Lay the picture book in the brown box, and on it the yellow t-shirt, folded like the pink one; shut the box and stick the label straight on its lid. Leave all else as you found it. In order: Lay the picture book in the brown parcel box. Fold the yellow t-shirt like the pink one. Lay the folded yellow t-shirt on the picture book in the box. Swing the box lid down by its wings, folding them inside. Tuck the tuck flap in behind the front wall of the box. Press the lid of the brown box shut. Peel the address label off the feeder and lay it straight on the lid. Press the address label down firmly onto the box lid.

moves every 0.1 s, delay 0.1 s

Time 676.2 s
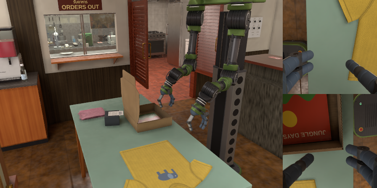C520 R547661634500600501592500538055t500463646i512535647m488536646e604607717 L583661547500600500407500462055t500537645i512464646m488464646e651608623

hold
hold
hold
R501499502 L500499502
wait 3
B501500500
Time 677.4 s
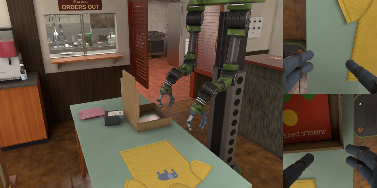C520 R545660629500600500592500538055t500463646i512535647m488536646e602607711 L581660543500600499408499462055t500537645i512464646m488464646e649608617

B534538500
B539543500
B542547500
B543549500
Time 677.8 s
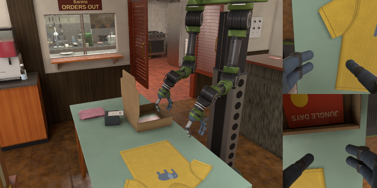C520 R539661609500600500592500538055t500463646i512535647m488536646e595607688 L575661522500600500408500462055t500537645i512464646m488464646e642608595

B543550499
B542548499
B540545500
B536540500
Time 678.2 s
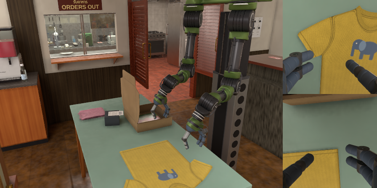C520 R530661579500600501592500538055t500463646i512535647m488536646e587607662 L566661493500600500407500462055t500537645i512464646m488464646e635608569

B530534500
B523526500
B516518500
B508509500
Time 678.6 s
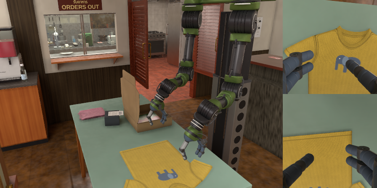C520 R526661564500600501592500538055t500463646i512535647m488536646e583607647 L561661478500600500407500462055t500537645i512464646m488464646e630608554

hold
hold
hold
hold
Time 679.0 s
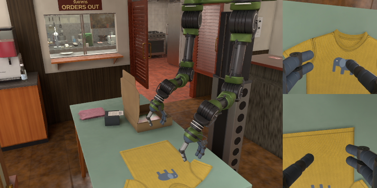C520 R526661564500600500592500538055t500463646i512535647m488536646e583607647 L562660478500600500407500462055t500537645i512464646m488464646e630608553

hold
hold
hold
hold
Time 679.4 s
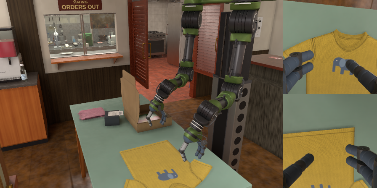C520 R525661563500600501592500538055t500463646i512535647m488536646e582607646 L561661476500600500407500462055t500537645i512464646m488464646e630608553

hold
hold
hold
hold
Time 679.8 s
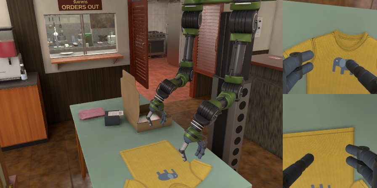C520 R525661563500600500592500538055t500463646i512535647m488536646e582607646 L561661477500600500407500462055t500537645i512464646m488464646e630608553

R494500498 L494500498
R487500496 L487500495
R478501493 L479500492
R471501491 L472501489
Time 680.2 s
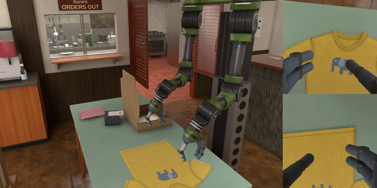C520 R523661562500600500592500538055t500463646i512535647m488536646e580606644 L559661476500600500407500462055t500537645i512464646m488464646e627607550

R465501489 L465501486
R460501487 L462501485
R459502486 L460501484
R458502486 L459501484
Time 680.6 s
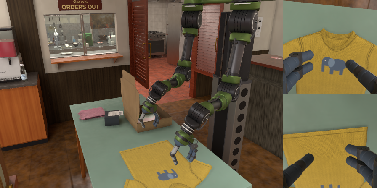C520 R509662557500600501592499538055t500463646i512535647m488536646e573602636 L545662470500600500407500462055t500537645i512464646m488464646e619604542

R458501486 L459501484
R459501486 L460501484
R461501487 L462501485
R465501489 L465500486
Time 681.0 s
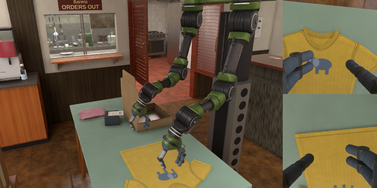C520 R494663552500600501592499538055t500463646i512535647m488536646e563596626 L531663464500600500407500462055t500537645i512464646m488464646e607598532

R471500491 L472500489
R478500493 L478499492
R487499496 L487499496
hold
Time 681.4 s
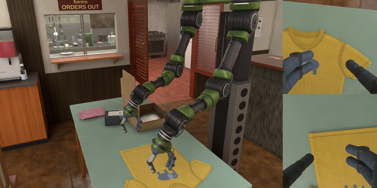C520 R486663548500600501592500538055t500463646i512535647m488536646e556590621 L523664460500600500407500462055t500537645i512464646m488464646e600592526

hold
hold
hold
hold
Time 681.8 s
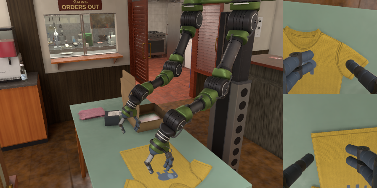C520 R485663548500600500592500538055t500463646i512535647m488536646e556590620 L522663460500600500407500462055t500537645i512464646m488464646e600592526

hold
R501499501
L501498501
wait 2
L501499501
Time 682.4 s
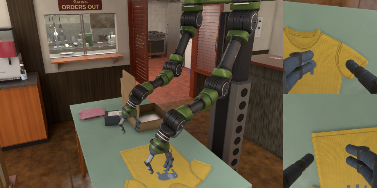C520 R485663548500600500592500538055t500463646i512535647m488536646e556590620 L522663460500600500407500462055t500537645i512464646m488464646e600592526

hold
hold
R500503501e498502499 L501503501e497502498
R501510501e498509499 L501509502e498509498
R501519502e498517498 L501518502e497517498
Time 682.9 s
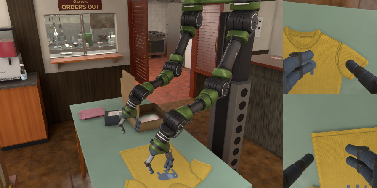C520 R485666548500600500592500538055t500463646i512535647m488536646e556591620 L522666459500600500407500462055t500537645i512464646m488464646e600593526

R501527502e497521498 L500526502e497521498
R500530501e497523497 L500530501e496522497
R500530501e497523498 L500530501e497523497
R500527501e498524498 L501526501e497524498
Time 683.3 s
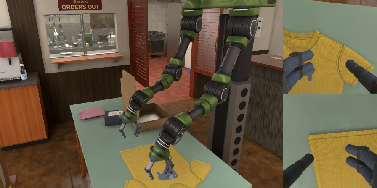C520 R485675548500600500592500538055t500463646i512535647m488536646e555599620 L522675460500600500407500462055t500537645i512464646m488464646e599601526

R501524502e498525499 L501524501e498525499
R501524502e499525499 L501523502e498525499
R501525502e498525499 L501525502e498524498
R501525502e498524499 L501524502e498524498
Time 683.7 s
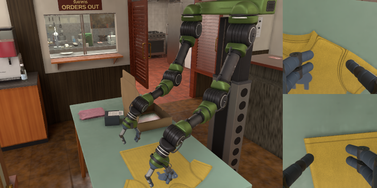C520 R485684548500600500592500538055t500463646i512535647m488536646e556608620 L522684460500600500407500462055t500537645i512464646m488464646e599610526

R500524501e498524499 L501523501e498524498
R500519501e499525500 L501518501e499525499
R501512501e499519500 L501512501e499519499
hold
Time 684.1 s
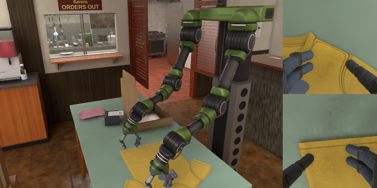C520 R485691548500600500592500538055t500463646i512535647m488536646e556617620 L522691459500600500407500462055t500537645i512464646m488464646e600619526

hold
hold
hold
hold
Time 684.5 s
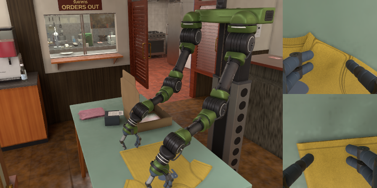C520 R485691548500600500592500538055t500463646i512535647m488536646e556618620 L522691460500600500407500462055t500537645i512464646m488464646e600620526

R501503501 L500502503
R501506501499499500500 L500505505500499500500
R502508502 L501508507
R502508502 L501508507
R502506502 L501506505
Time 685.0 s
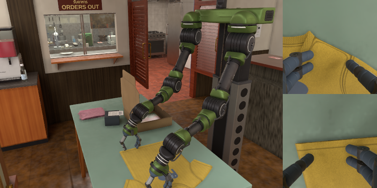C520 R486693548500600500592500539055t500463646i512535647m488536646e556618620 L522693461500600500408500461055t500537645i512464646m488464646e600620527

hold
R501500501
hold
hold
hold
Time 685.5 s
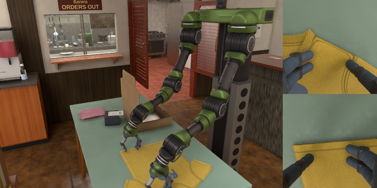C520 R486695548500600500592500539055t500463646i512535647m488536646e556617620 L522695461500600500408500461055t500537645i512464646m488464646e600620527

R501501502 L501500502
R501502501 L501502502
R501503501 L501503501
R500503501 L501503501
R500503502 L501503501
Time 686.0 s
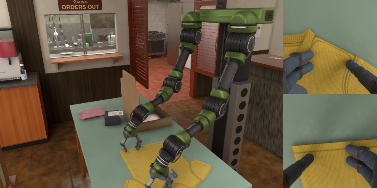C520 R486696548500600500592500539055t500463646i512535647m488536646e556617620 L522696461500600500408500461055t500537645i512464646m488464646e600620527

R500503502 L501503501
R501503502 L500503501
R501503501 L500503501
R501504501
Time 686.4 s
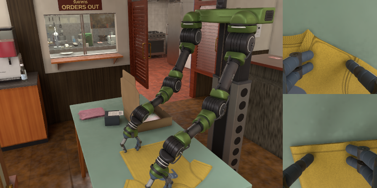C520 R486697548500600499592500539055t500463646i512535646m488536646e555617620 L522697461500600500408500461056t500536645i512464646m488464646e599619526

Li500501501m500501501
L501502501
R501503502
Rm500500501
R501502502 Lt500501500
L501503502500500500500
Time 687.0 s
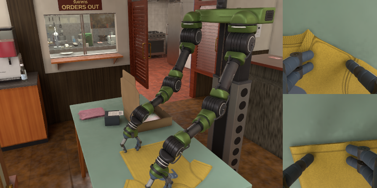C520 R486697548500600500592500539055t500463646i512536646m488535647e555616619 L522697461500600500408501461056t500537645i512464647m488464647e599619526

Ri500501501
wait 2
Rt500505500i500495500m500495500 Lt500495500i500505500m500505500
L501502501
Rt500505500i500495500m500495500 Lt500495500i500505500m500505500
Rt500505500i500495500m500495500 Lt500495500i500505500m500505500
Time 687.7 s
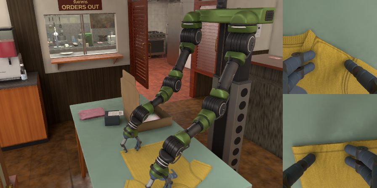C520 R486697548500600500592500539048t500467646i512532646m488532647e555616619 L522697461500600500408501461048t500533645i512468647m488468647e599619526

Rt500505500i500495500m500495500 Lt500495500i500505500m500505500
Rt500505500i500495500m500495500 Lt500495500i500505500m500505500
Rt500505500i500495500m500495500 Lt500495500i500505500m500505500
Rt500505500i500495500m500495500 Lt500495500i500505500m500505500
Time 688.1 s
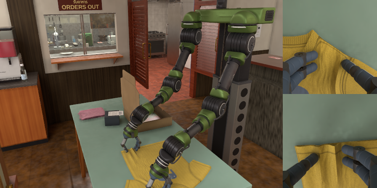C520 R486697548500600500592500539038t500473646i512527646m488527647e555616619 L522697461500600500408500461038t500528645i512472647m488472647e599619526

Rt500505500i500495500m500495500 Lt500495500i500505500m500505500
Rt500505500i500495500m500495500 Lt500495500i500505500m500505500
Rt500505500i500496500m500495500 L501503502t500495500i500505500m500505500
Rt500505500i500496500m500495500 Lt500496500i500504500m500505500
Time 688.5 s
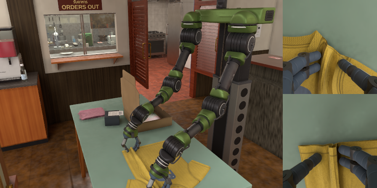C520 R486697548500600499592500539026t500479645i512522646m488522646e555616619 L522697461500600500408500461027t500522645i512478646m488478646e599619526

Rt500505500i500496500m500495500 L501502502t500496500i500504500m500504500
Rt500505500i500496500m500495500 Lt500496500i500504500m500504500
Rt500505500i500496500m500496500 Lt500496500i500504500m500504500
Rt500505500i500496500m500496500 Lt500496500i500504500m500504500
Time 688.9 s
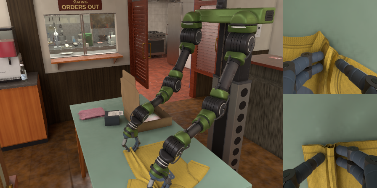C520 R486697548500600499592500539014t500485645i512517646m488516646e555617619 L522697461500600500408500461017t500517645i512483646m488483646e599619526

Rt500505500m500496500 Lt500496500i500504500m500504500
Rt500505500i500497500m500496500 L501503502t500496501i500504501m500504501
Rt500504500i500497500m500496500 Lt500496501i500504501m500504501
R501503502t500504500i500497500m500496500 Lt500496500i500504500m500504500
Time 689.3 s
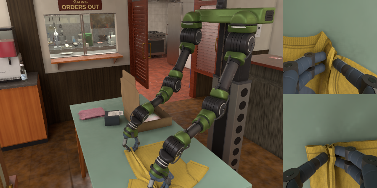C520 R486697548500600499592500539007t500490645i512514646m488513646e555617619 L522697461500600500408500461009t500513646i512486647m488486647e599619526

Rt500505500i500496500m500495500 L502503501t500495500i500505500m500505500
Rt500505500m500495500 L501502501t500495500i500505500m500505500
Rt500500499i500496501m500495500 Lt500495500i500505500m500505500
R501503502t500499499i500496500m500494499 L501503501t500499500i500506500m500506500
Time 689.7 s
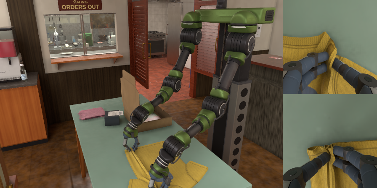C520 R486697548500600499592501539002t500492646i512512647m488511647e555616619 L522697461500600500408500461002t500509646i512490647m488490647e599619526

Ri500495500m500498500 Li500506499m500507499
R501502502i500494500 Li500507499m500502499
Rt500501500 L501503501i500507499
Ri500494500 Lt500496499i500503499m500503499
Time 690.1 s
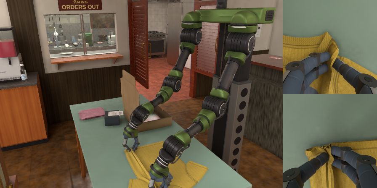C520 R486697548500600499592500539002t500489646i512508647m488509647e555616619 L522696461500600500408500461002t500511647i512493648m488490647e599619526

R501503501t500501500i500494500 Lt500486494i500510495m500512496
Rt500502499i500498499m500498499 L501502502t500477487i500517490m500520491
R501503502t500513494i500491495m500489495 Lt500470482i500523487m500525487
Rt500523488i500483491m500482492 L501502502t500471482m500524487
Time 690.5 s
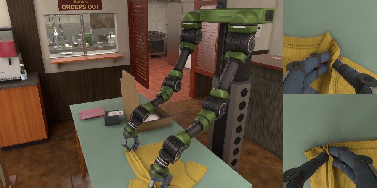C520 R486697548500600500592500539000t500491645i512505646m488506646e555616619 L522697461500600500408500461000t500509646i512493647m488492647e599619526

Rt500528483i500478488m500478489
hold
hold
Rt500525485 L501503501
hold
L501502501
R500503502
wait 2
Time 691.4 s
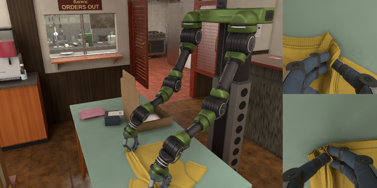C520 R486697548500600499592500539000t500492644i512505646m488505646e555616619 L522697461500600500408500461000t500509646i512493647m488492647e599619526

R501503502
hold
hold
L501503502
R501502502
hold
L501502501
R501503502
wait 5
L501503502
R501502502
hold
hold
R500498502 L502498501
R500493502 L502493501
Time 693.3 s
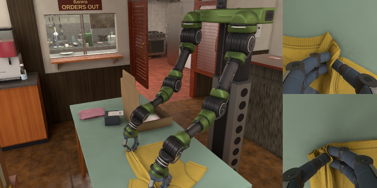C520 R486697548500600500592500539000t500492644i512505646m488505646e555617619 L522697461500600500408500461000t500509646i512493647m488492647e599619526

R500486502 L501486500
R501479501 L500479500
R500473501500500500500 L500473500
R500470500 L501471500
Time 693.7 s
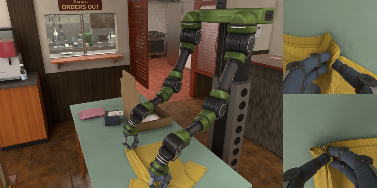C520 R486690548500600500592500539000t500492644i512505646m488505646e556618621 L522690461500600500408500461000t500509646i512493647m488492647e600620527

R499470500 L500470499
R499470500501500499500 L500470499
R499470500 L499469499
R498469500 L499469499
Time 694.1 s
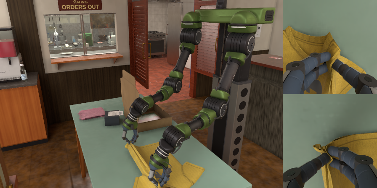C520 R485681547501600500592499539000t500492644i512505646m488505646e556618621 L522681460500600500408500461000t500509646i512493647m488492647e600621528

R498469500 L499469498
R497469500 L498469498
R497469499 L498469497
R497469498 L498469497
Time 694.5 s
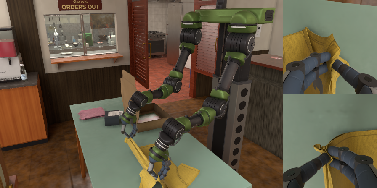C520 R484671547501600500592499539000t500492644i512505646m488505646e556617620 L521671459500600500408500461000t500509646i512493647m488492647e600620527

R497470498 L498469497
R497471499 L498469497
R497472499 L498471498499501500500
R497474500 L498474498
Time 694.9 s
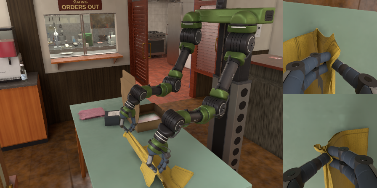C520 R483661546501600501592499539000t500492644i512505646m488505646e554616619 L520661458500600500408500461000t500509646i512493647m488492647e598618525

R498478500 L498478499
R499483500 L498482499
L500489500
R500494501
